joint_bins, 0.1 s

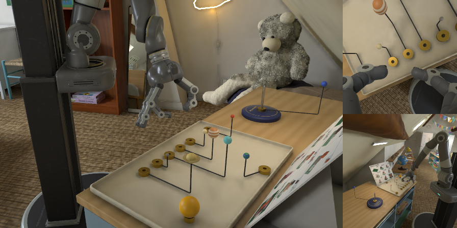R joints -6 16 -54 141 61 16 57, 375 -312 841, 28 -28 -92, -94 -25 -22, 42, tips 0 -34 158, 30 124 157, 0 31 160, -30 125 157. Torso joints 656. Base. Camera 237 -1188 1207, 12 92 -38, 99 -13 0

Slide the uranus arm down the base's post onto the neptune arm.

137 128 129 130 130 127 118 70 128 128 128 128 128 128 128 128 128 128 128 128 128 128 128 128
